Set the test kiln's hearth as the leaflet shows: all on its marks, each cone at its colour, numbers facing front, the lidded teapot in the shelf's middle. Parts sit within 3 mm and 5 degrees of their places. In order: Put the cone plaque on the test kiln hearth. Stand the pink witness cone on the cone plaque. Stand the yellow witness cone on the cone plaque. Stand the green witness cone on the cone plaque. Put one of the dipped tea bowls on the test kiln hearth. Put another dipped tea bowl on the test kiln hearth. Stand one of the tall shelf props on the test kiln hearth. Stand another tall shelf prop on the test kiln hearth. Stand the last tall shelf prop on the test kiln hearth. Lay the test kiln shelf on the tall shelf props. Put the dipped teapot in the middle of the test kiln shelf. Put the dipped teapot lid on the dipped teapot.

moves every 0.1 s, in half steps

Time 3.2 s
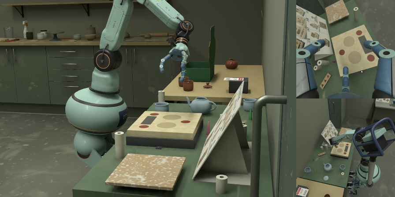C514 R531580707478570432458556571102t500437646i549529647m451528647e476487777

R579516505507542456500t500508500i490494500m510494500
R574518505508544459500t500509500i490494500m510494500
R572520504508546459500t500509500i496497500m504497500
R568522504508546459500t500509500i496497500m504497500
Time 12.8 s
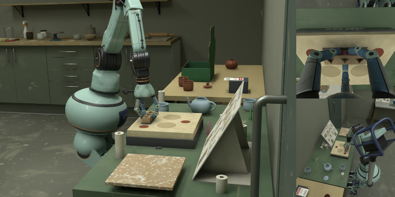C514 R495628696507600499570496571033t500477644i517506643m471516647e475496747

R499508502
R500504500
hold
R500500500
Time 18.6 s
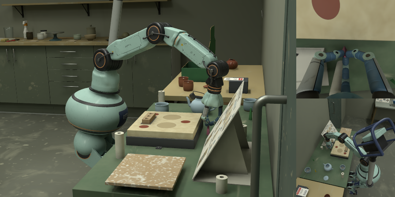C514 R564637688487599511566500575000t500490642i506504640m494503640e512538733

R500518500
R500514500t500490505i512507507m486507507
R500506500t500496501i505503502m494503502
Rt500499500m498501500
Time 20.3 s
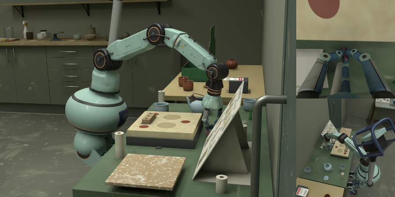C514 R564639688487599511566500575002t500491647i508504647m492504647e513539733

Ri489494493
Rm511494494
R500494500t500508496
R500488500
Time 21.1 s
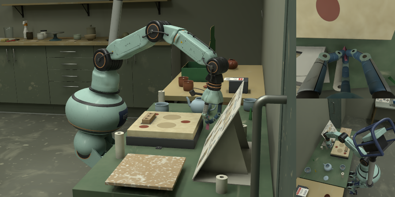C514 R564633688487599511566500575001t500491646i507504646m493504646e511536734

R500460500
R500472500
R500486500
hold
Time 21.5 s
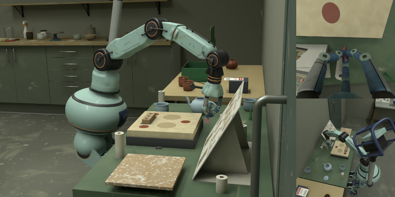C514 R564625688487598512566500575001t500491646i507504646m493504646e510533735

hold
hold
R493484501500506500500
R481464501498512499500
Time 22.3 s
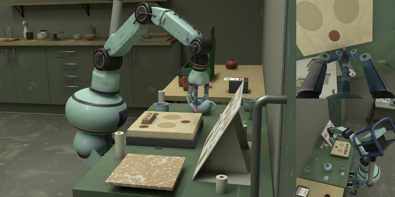C514 R550611689492599513582499557001t500491646i507504646m493504646e499516739

R388464512498552499500
R384474512498556499500
R383486513496556498500
R384496514496554500500
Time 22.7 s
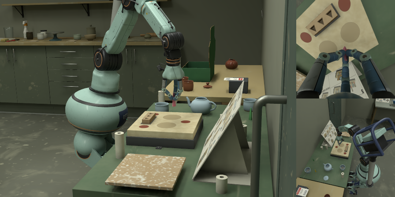C514 R522605692501599512599497515001t500491646i507504646m493504646e484500747

R392506513497548501500
R400514511497542501500
R418522509497532501500
R440528507499524502500
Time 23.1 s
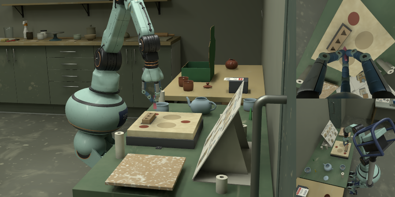C514 R504608694505599509599497488001t500491646i507504646m493504646e475493752

R460528504499516502500
R476526503499510502500
R487520502500506500500
R493514501500504500500
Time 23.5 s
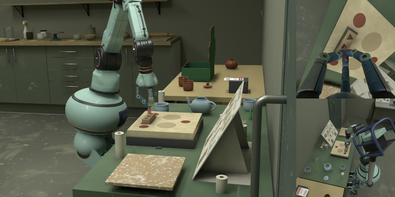C514 R497614695505600508598497478001t500491646i507504646m493504646e473493751

hold
R500502500
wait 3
R500502500
R502504501
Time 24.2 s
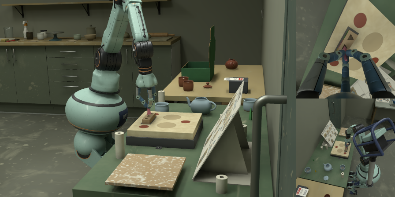C514 R497615695505600508597497478001t500491646i507504646m493504646e474493751

R502508501499500502500
R499510502
R499512502
R500512500
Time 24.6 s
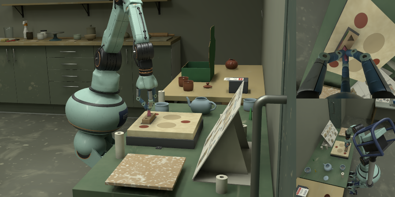C514 R497617695504600508597498478001t500491646i507504646m493504646e474494750

R500512500
R500512500
R500510500i490493494m510493493
R500506500
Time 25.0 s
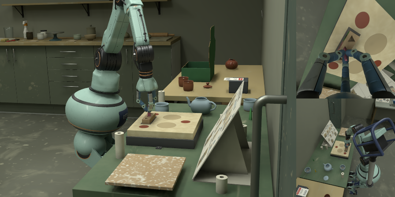C514 R497619695504600508597498478001t500491646i507504646m493504646e475495748

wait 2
Rt500506497i492495495m508495495
Rt500502499i497498498m503498498
Rt500499500i501501500m499501500
Rt500497500i503502500m497502500
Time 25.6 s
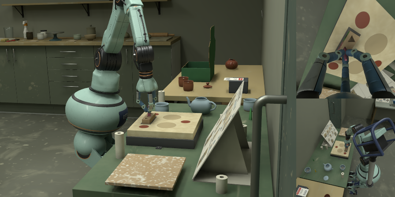C514 R497620695504600508597498478004t500489646i509504647m491505647e475495748

Rt500495500i504502500m496502500
R500502500t500489500i509506500m491505500
Rt500493500i508505500m493505500
hold
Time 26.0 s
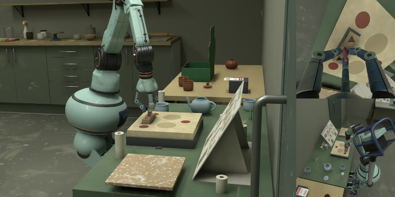C514 R497620695504600508597498478022t500480646i516509646m484509646e475495748

Ri502501500
hold
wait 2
R500488500t500497500i503502500m497501500
R501474503
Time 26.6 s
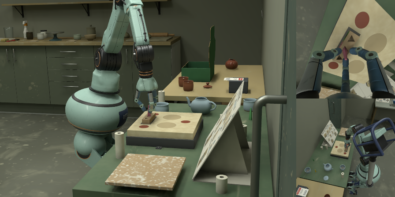C514 R497619695504600508597498478025t500480646i518510646m482510646e475495749

R503456506
R510440512
R527434525498496499500
R545436539497490496500
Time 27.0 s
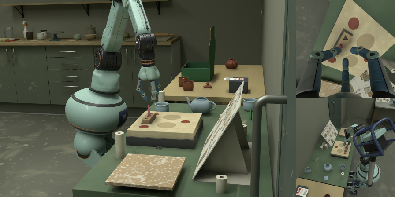C514 R502605699505600507598497480030t500477646i520512646m480511646e472490757

R567450557499486497500
R582468567501484498500
R591482572504484497500
R595492574505484498500
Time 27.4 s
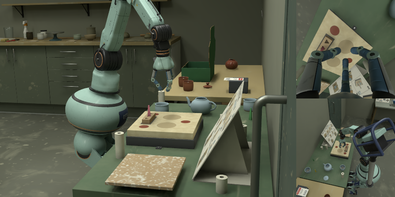C514 R520599714505600508600495491030t500477646i520512646m480511646e472487767

R597498578507486499500
R598504576507488499500
R596508575507488499500
R596510575506490501500
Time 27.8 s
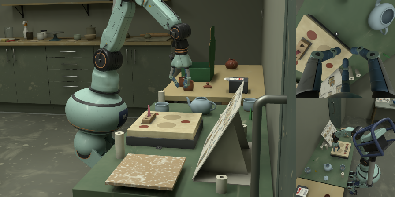C514 R541599731503599512600497501030t500477646i520512646m480511646e479490768

R598512576506492501500
R598514576506494501500
R596518575506494501500
R600522577504496502500
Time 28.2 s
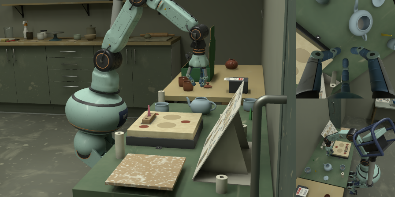C514 R562602748500599515600499506030t500477646i520512646m480511646e491495769

R600524577504498502500
R596526575
R595532574
R596538575
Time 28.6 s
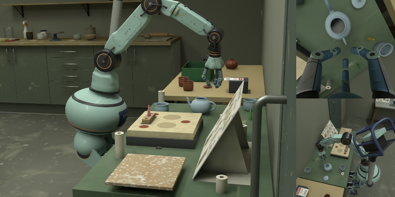C514 R583608765499599516600500506030t500477646i520512646m480511646e505505771

R595544574504500497500
R588548568
R580554562
R571560555501502498500
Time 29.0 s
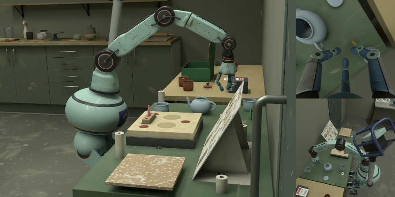C514 R599617779499599517600500506030t500477646i520512646m480511646e520521776

R551560540
R534556526501502498500
R518542514500502500500
R508526506
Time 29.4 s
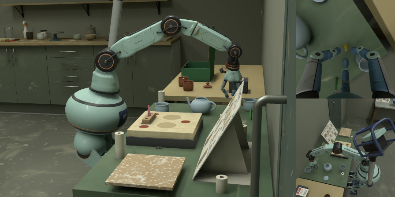C514 R607629785498599517600501505030t500477646i520512646m480511646e528532779

R504512502
hold
R500502500
hold
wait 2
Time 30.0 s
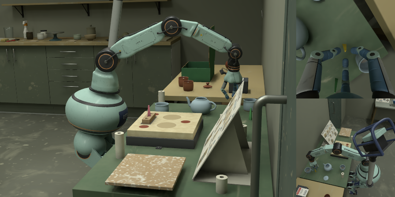C514 R608630786499598517600500505030t500477646i520512646m480511646e528534779

R500500500500492500500t500502500i497498499m503499499
R502500501500480500500t500510496i486492494m514492494
R501502503500466500500t500503499i495497498m505498498
R501502503500454500500t500512495i485492492m515492492
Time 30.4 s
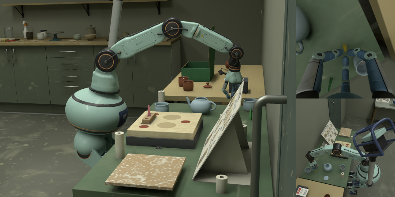C514 R607630786496598517597500524014t500483644i512507643m488507643e529535779

R500502504500446500500t500500501i500500501m501500501
R500502504500442500500t500508497i491495496m509494496
R500502504500440500500t500493504i509505506m490505506
R498504504500442500500
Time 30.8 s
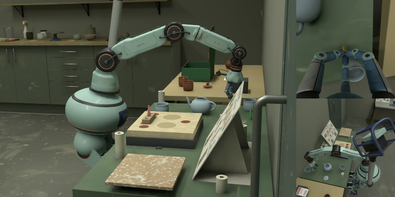C514 R607630787489598514577500563009t500486645i510506644m490505644e531540780

R499508502500448500500
R501514503499458502500t500497501
R501522503499472502500
R499528502500486500500
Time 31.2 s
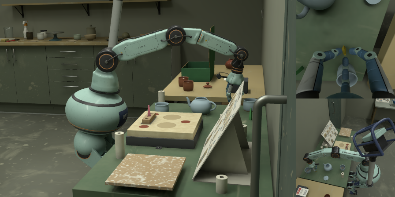C514 R607634787485598510557501582022t500481647i516509647m483509647e533546782

R500526500500494500500
R500522500500498500500
R500516500
R500510500
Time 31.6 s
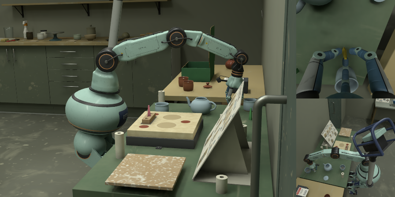C514 R607638787485598510556501583022t500481647i516509647m483509647e534548782

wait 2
R500500500
hold
Rt500505500i495497500m505498500
hold
Rt500505500i495497500m505497500
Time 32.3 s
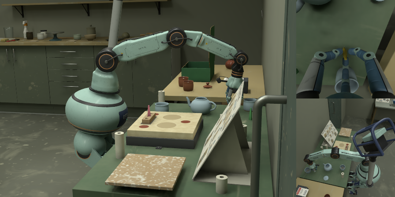C514 R607639787485598510556500583016t500484647i513508647m486508647e534548782

Rt500505500i495497500m505497500
Rt500505500i495497500m505497500
Rt500505500i495497500m505497500
Rt500505500i494497499m506497499
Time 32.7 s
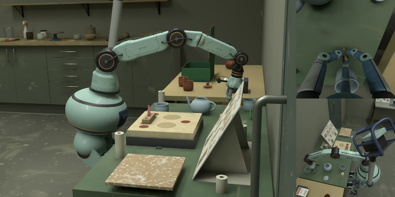C514 R607639787485598510556500583004t500490647i508505647m491505647e534548782

Rt500502499i497498498m503498498
Rt500505497i493496495m507496495
Rt500508495i489494493m511494493
Ri488494493m512493493
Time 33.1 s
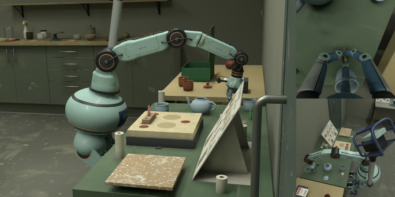C514 R607639787485598510556500583002t500490647i507504647m492505647e534548782

R500494500i489494493
R500488500
R500476500m511494493
R500466500
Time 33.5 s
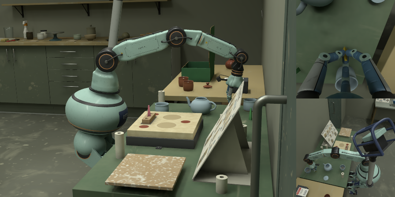C514 R607636787485598510556500583001t500491646i507504646m492504647e534547782

R500458500
R500454500
R500460500
R500474500
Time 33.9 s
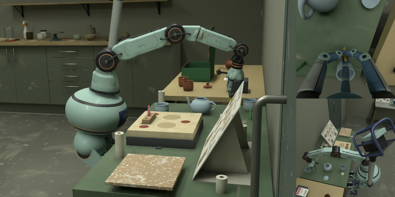C514 R607627787485598510556500583001t500491646i507504646m492504647e532542782

R500486500
hold
hold
hold
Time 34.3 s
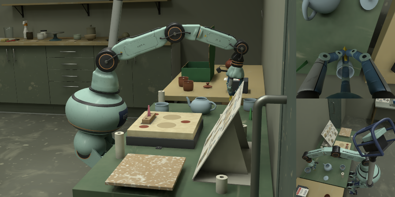C514 R607625787485598510556500583001t500491646i507504646m492504647e532542782

R491486491500502500500
R481470481500506500500
R464456465500510500500
R447450450500514500500
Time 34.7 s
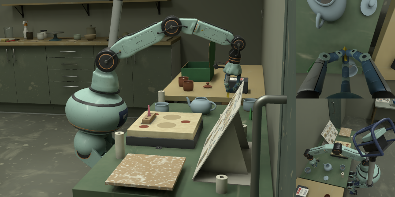C514 R603619783486598510559500580001t500491646i507504646m492504647e528533780

R429452436500518500500
R416460427498522499500
R411468424498524499500
R410474422498526499500
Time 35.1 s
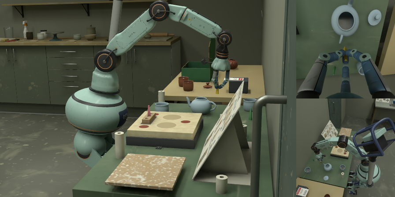C514 R583610765490599512573499568001t500491646i507504646m492504647e514514773

R410478422500528500500
R410482422499528502500
R412486423497530501500t500508496i490494494m510493494
R410488422497532501500
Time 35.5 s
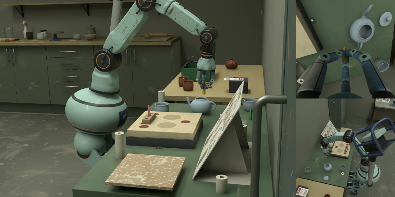C514 R564606748493599513587499549001t500491646i507504646m492504647e499501768

R411490420497532501500
R413492421497530501500
R411494420497532501500
R410494422497532501500
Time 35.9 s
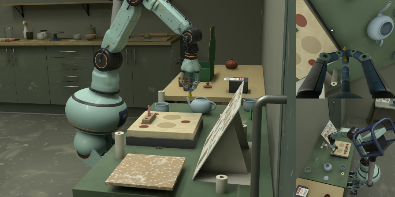C514 R544605730497599513596499527001t500491646i507504646m492504647e488495764

R408496421497532501500
R411500420497530501500
R413502421497528501500
R411506420497528501500
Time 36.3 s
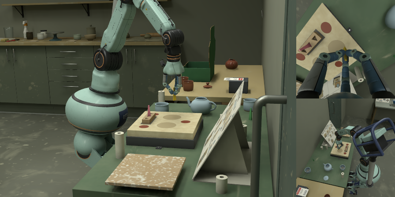C514 R527604715501599513600499507001t500491646i507504646m492504647e480492761

R412508423496526503500
R414512423496524503500
R419516426497522501500
R425518432497520501500
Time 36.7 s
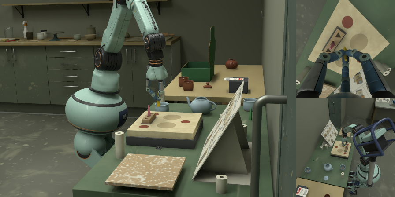C514 R506607696503599511599498486001t500491646i507504646m492504647e476493754

R436522444497514501500
R449524455499510502500
R466524469499508502500
R479522480
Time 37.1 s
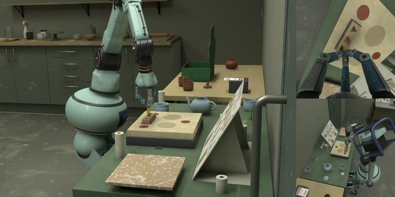C514 R496612687504599510598499479001t500491646i507504646m492504647e474495746

R488516489497502501500
R494512495499502502500
hold
hold
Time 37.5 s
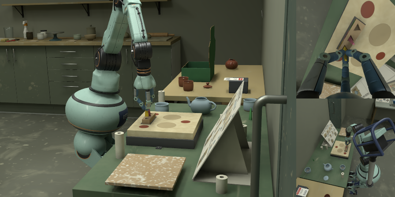C514 R495615686503599510597499478001t500491646i507504646m492504647e474497744

Rt500509495i491494494
R500500500
hold
hold
R500502500498500499500
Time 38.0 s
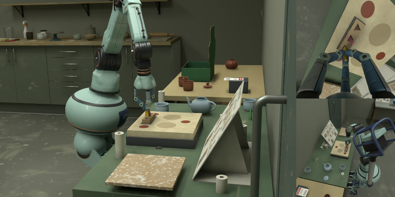C514 R495615686503599510597499478001t500491646i507504646m492504647e474497744

R500504500
R501506498
R502510501
R502512501
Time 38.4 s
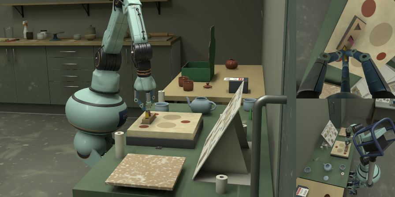C514 R495616686503600509597499478001t500491646i507504646m492504647e474497744

R500514500
R500514500
R500512500
R500510500
